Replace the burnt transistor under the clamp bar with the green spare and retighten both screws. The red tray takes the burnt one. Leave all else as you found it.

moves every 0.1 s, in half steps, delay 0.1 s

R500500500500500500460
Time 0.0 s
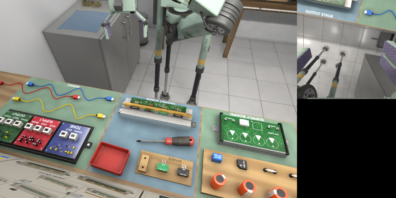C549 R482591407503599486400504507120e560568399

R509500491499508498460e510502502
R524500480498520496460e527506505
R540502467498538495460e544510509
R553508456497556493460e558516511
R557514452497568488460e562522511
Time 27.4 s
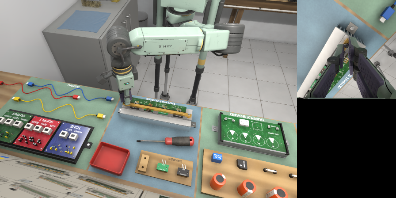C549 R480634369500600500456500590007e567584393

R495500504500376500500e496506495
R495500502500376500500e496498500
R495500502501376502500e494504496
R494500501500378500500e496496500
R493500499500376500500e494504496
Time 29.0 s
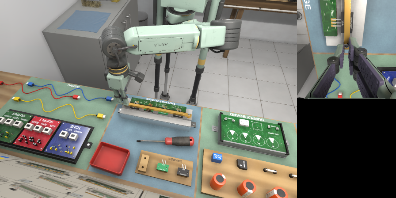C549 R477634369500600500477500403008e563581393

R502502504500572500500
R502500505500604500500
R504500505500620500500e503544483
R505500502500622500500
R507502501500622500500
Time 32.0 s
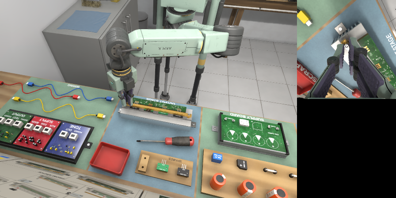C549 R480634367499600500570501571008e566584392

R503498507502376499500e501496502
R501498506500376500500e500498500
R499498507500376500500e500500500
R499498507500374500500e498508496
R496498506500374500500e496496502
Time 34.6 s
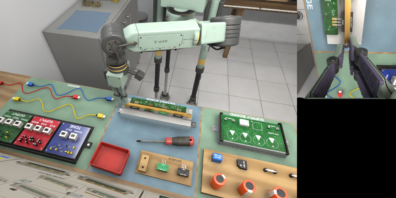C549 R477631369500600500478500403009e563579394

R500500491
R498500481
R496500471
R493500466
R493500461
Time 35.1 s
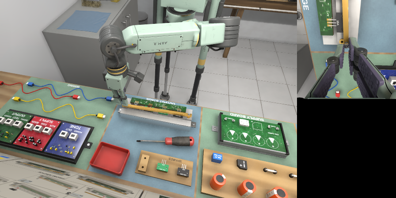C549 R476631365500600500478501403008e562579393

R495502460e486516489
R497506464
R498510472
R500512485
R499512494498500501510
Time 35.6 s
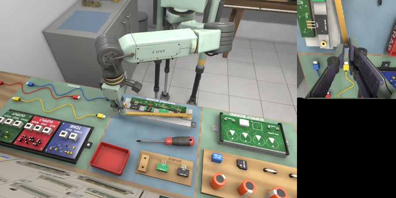C549 R475632356500600501478501403008e558582391

R499508498498500501508
hold
hold
hold
hold
R501490502500504500528
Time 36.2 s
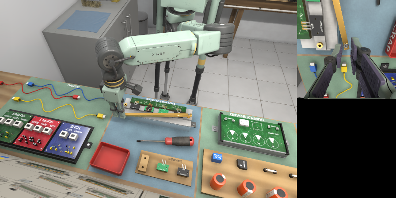C549 R475634355500600500478500403016e558583390

R503478501500510500500
R514470502500528500500
R527472507500546500500
R538482511500562500500
R543492513502572499500
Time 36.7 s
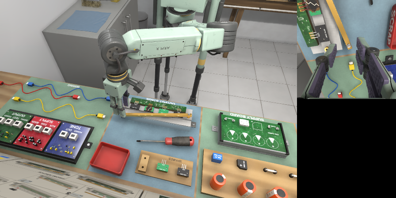C549 R479628357500600499454499411041e560582392

R543500511502574499500
R542502510500574500500
R540500510500574500500
R543500511500576500500
R543500513502576499500e535530504
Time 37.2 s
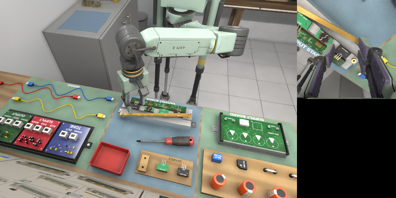C549 R490628359500600500409499460044e571587393

R543502511502574499500e536526508
R543514511499570498500e539506517
R537524509499562498500e537504518
R523532507500540500500e524514509
R510536502502520499500
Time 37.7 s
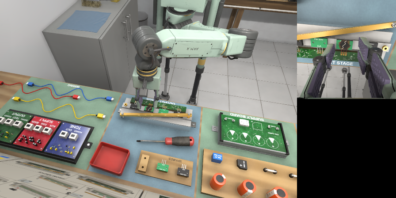C549 R501631362500600500402500520044e581591396

R503530501
R500520500
R500512500
hold
hold
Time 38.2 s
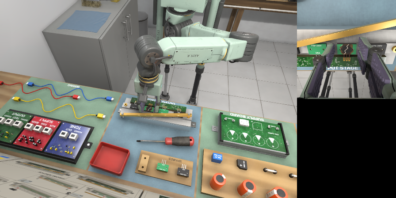C549 R501637362500600500403500524044e583595396

hold
R500500500500500500487
hold
hold
hold
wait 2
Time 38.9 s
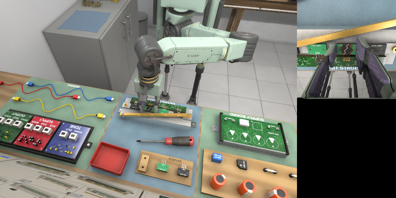C549 R501637363500600500403500524036e583595396

R500500500500500500495
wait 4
R500488500
R500474500
R498456496498500501500
R493448490496500502500
R476456467493502503500
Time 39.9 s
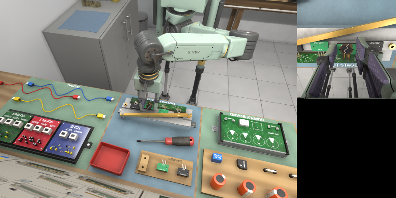C549 R501632362500600500403500524035e582592397

R457470440486502504500
R443488423480502505500
R438500416475504507500
R436506413471506509500
R438508412469506510500
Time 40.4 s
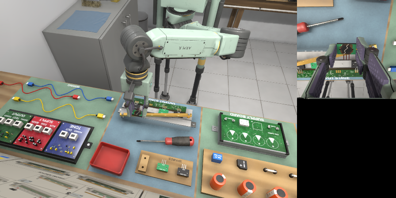C549 R490625347496599487403499526035e571589392

R439518416469504510500
R441528419471504509500
R449532431477504506500
R457530440482502504500
R468526453488502503500
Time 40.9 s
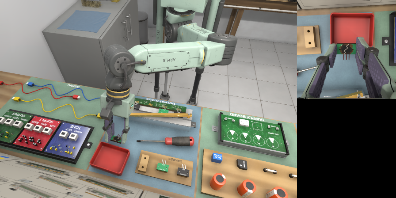C549 R475630326489593465405500530035e560592388

R477518469493502503500
R488510483495500502500
R495504494
hold
hold
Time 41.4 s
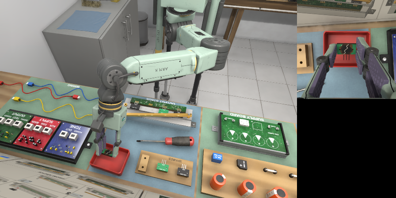C549 R469634319487590459405500530035e556595386

R499510498504500498500
R498520496510500498500
R498530495515500495500
R499536494519500494500
R498536496519500494500
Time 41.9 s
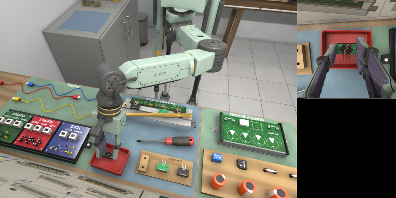C549 R469638318489593465405500530035e553596385

R499530498515500495500
R500522500
R500516500502500499510
R502510499
hold
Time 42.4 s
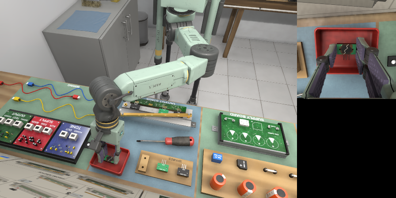C549 R469645317492597475405500531035e548600383

R500500500
hold
hold
R500482500
R500462500
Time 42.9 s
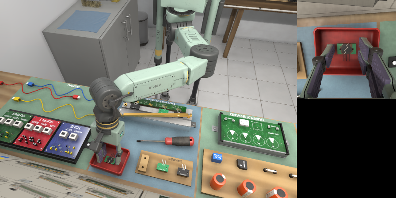C549 R469646317492597475405500531045e548600383

R502440499
R513434499496500500500
R543444493491498500500
R578468488487496501500e572490513
R599492486486494502500e596506518
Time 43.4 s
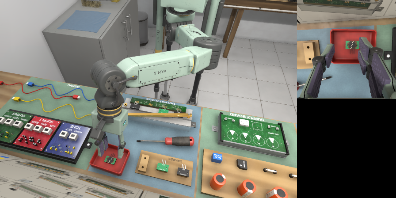C549 R475632316492595471404501530045e549593385

R605504485483494501500
R604508488483494501500
R598508488486496502500
R591508487489496501500
R574508488492496502500
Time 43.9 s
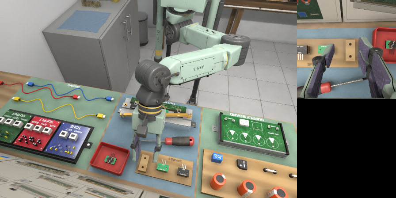C549 R501632313492590457403503525045e575595392

R553506491494498501500
R539504493
R521502497
hold
R500500500
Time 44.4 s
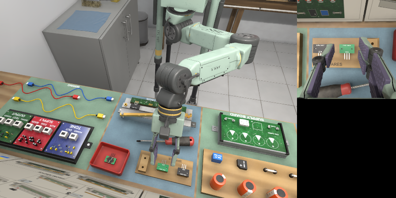C549 R512634311492588454403504524045e585597397

hold
R500500500502498499500
R499508498513498499500
R499516494524500495500
R498518492532500494500
R498516492535500495500
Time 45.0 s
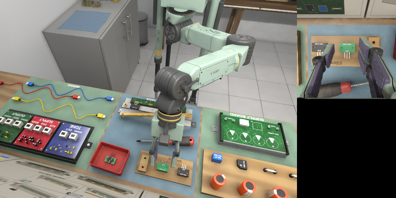C549 R512636310494593464403503523045e581597394

R498514495535500495500
R499516494537500494500
R498520495534500493500
R498522496528500494500
R499520498516500497500
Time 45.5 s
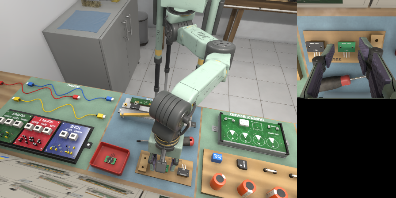C549 R512640309499600496403500524045e562598386

R500516500
R502510499
hold
hold
hold
R500498500500500500485
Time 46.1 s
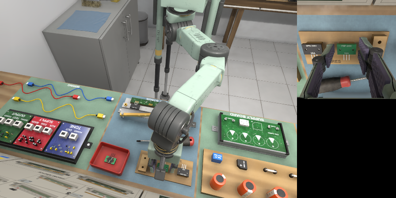C549 R512643308500600500403500524045e557600385

hold
hold
hold
hold
hold
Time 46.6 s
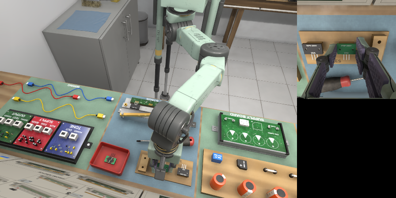C549 R512643308500600501403500524036e557600385

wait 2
R500492500
R498480501
R499462503
R499452512
R493450538
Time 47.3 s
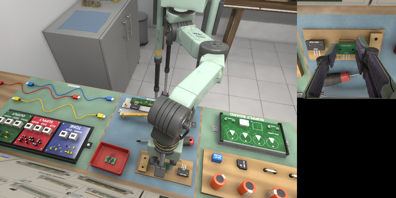C549 R512637309500600500403500524035e555598385

R488458565
R484466584
R481474594
R480482601
R479490604
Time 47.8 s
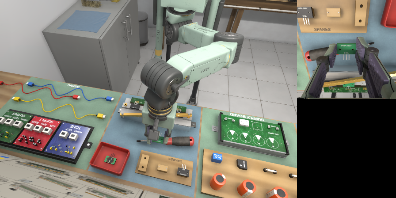C549 R508628328500600499403500524035e567592390

R480496606
R480498606
R479500600
R481506588e523502512
R486520566e519510507
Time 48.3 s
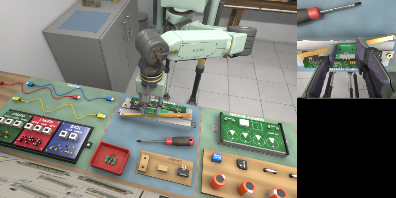C549 R503627355500600499403500524035e579589396

R492532545e514516502
R497534521
R499528507
R500516500500500500500
hold
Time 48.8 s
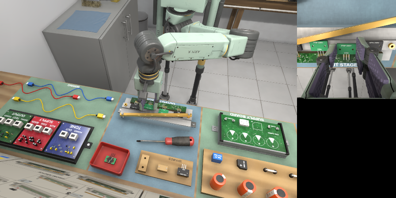C549 R501634363500600500403500524035e583592397

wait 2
R500502500
R499504498
R499506498
R500506500
R500506500
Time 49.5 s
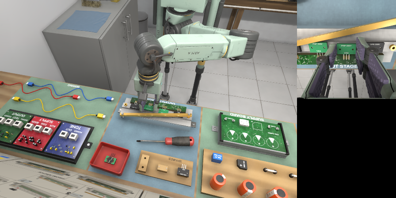C549 R501635362500600500403500524035e583593397

R500506500
R500506500
R500506500
hold
hold
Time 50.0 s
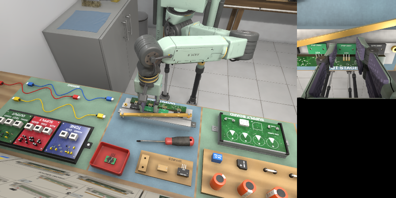C549 R501637362500600500403500524035e583593397

R500502500500500500510
R500502500500500500509
hold
hold
R500494500
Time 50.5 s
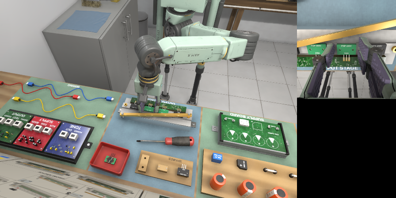C549 R501637362500600500403500524045e583594397

R500482500
R497470499500494500471
R496462500500486500500
R486464498500468500500
R468472493500448500500
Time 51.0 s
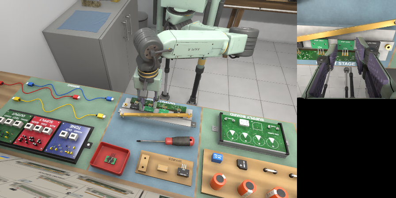C549 R500631362500600500401500517030e582590397

R456482489500432500500
R454494490500428500500
R456498489500426500500
R457500489500426500500e460484490
R457500489500426500500e460506481
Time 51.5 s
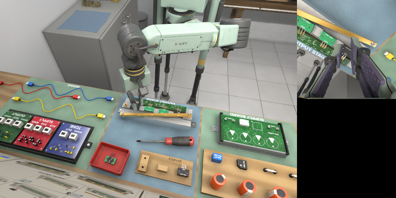C549 R490627360500600500410500457015e572582396

R457500487500426500500e460508481
R457502487500428500500e459494488
R454506486498426501500e455484494
R459514488498438501500e464490494
R472524491500452500500
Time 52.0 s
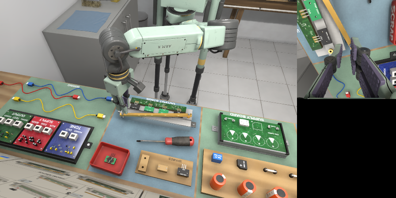C549 R478628356500600500455500410015e561581392

R485530496500470500500
R497526499
R500516500
hold
R500502500
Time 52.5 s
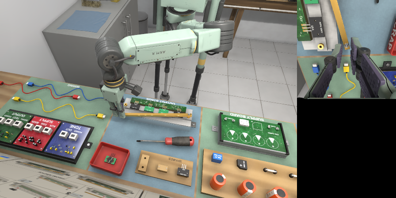C549 R475634356500600500472500404015e558581391

R500500500
hold
R500500500500500500485
hold
hold
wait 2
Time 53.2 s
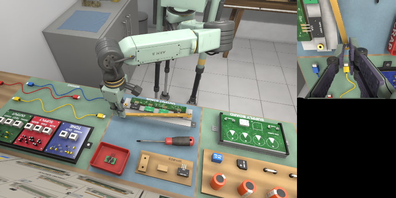C549 R475634356500600500472500404008e558581391

hold
hold
hold
hold
hold
R500492500
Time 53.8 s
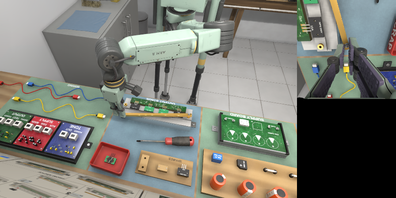C549 R475634356500600500472500404008e558581391

R501486502
R500484509e501500502
R500486515e505510498
R503492525e511516495
R502496534e514510498
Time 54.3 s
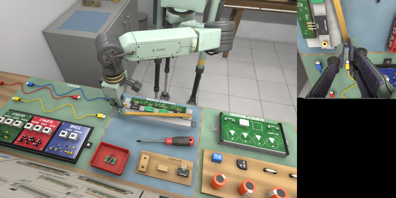C549 R475631358500600500472500404008e558582391

R503502536
R503502536
R505500531
R505498526
R505500520
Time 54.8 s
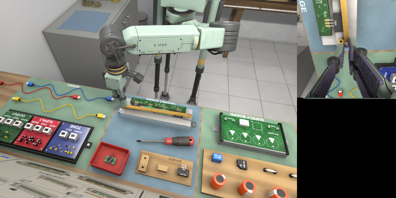C549 R476631367500600500472500404008e562582392

R501500513
R501500506
R501500502
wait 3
R500502500
R500504500
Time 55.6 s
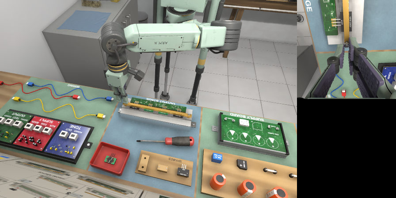C549 R477631369500600500472500404008e563582393

R500506500
R501508497
R502510499
R500510500
hold
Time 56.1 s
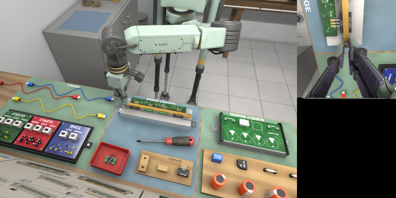C549 R477633369500600500472500404008e564582392

R500502500
hold
hold
R502500504500546500500
R502502505500592500500
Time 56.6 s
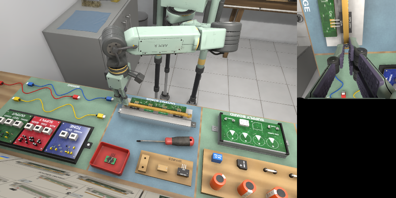C549 R477633369500600500472500404008e564583392

R504500505500614500500
R504500505500614500500e502542486
R506500504500618500500
R507500501500616500500
R507500501500614500500e506504499
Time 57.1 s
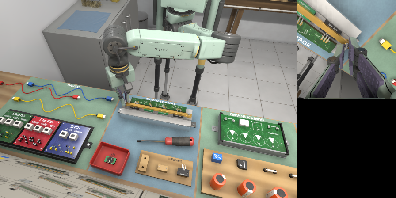C549 R478633370500600500405500468008e564591389

R506500499500612500500
R506500499500614500500e507490506
R505500498500614500500
R505500496500616500500e502506499
R505500496500616500500e500500500
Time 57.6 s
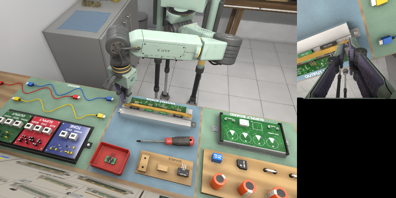C549 R479633370500600500424500565008e566593389

R502500495500616500500
R502500495500616500500e499492503
R499500494500616500500
R499500494500616500500e497500499
R498500495500616500500e498494501
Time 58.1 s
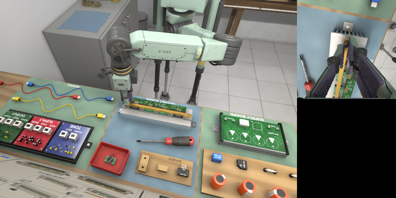C549 R480633368500600500518500598007e566593389

R496500495498616501500
R496500495498616501500e496492502
R495500498500618500500
R495500498500614500500e494504496
R494500501500614500500e496494500
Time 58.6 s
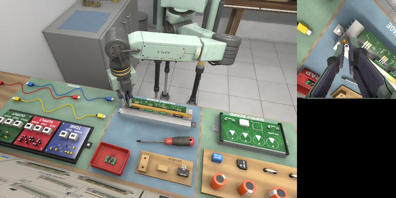C549 R479633367500600500594500533007e564593389

R494500501500614500500
R495500502500614500500e494510496
R495500502500616500500e496498500
R495500504500606500500
R497500503500568500500
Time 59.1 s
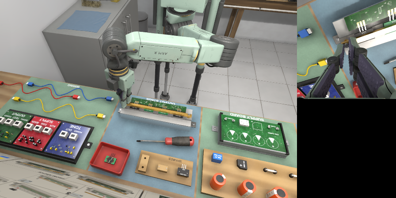C549 R477633367500600500576500435008e563593388

hold
R500500500500504500500
hold
hold
R502500499500484500510
